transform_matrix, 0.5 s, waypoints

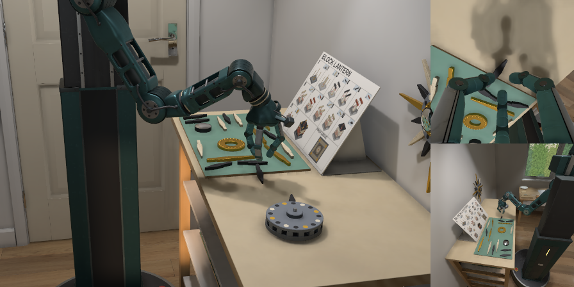R 274 437 85, 0 0 -100, 3 -100 0, 29, tips 0 -23 152, 20 11 152, -20 11 152. Base. Camera 1723 -14 742, -90 20 -39, 20 98 2
matrix: 1.000 0.026 -0.003 0.274 0.026 -1.000 -0.001 0.437 -0.003 0.001 -1.000 0.085; gripper: 0.029; thumb: 0.000 -0.023 0.152; index: 0.020 0.011 0.152; middle: -0.020 0.011 0.152
base: 0.000 0.000 0.000

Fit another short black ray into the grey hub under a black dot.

matrix: 0.989 0.018 -0.144 0.273 0.014 -1.000 -0.024 0.435 -0.144 0.021 -0.989 0.018; index: 0.019 0.011 0.152
